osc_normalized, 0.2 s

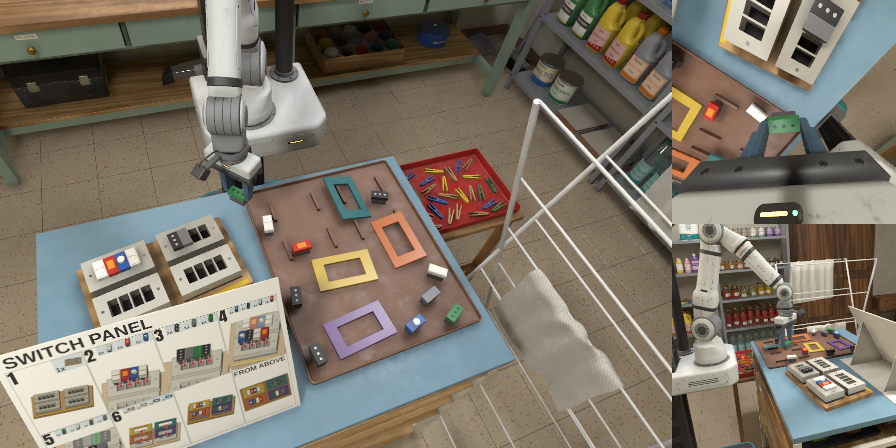R 401 -98 988, -2 3 -100, -75 -67 0, 44. Base. Camera 1052 -190 1779, -51 28 -81, 35 93 10

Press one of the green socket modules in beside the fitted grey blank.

[0.052, -0.187, -0.004, 0.005, 0.000, -0.238, 0.37, 0.000, 0.000, 0.000]
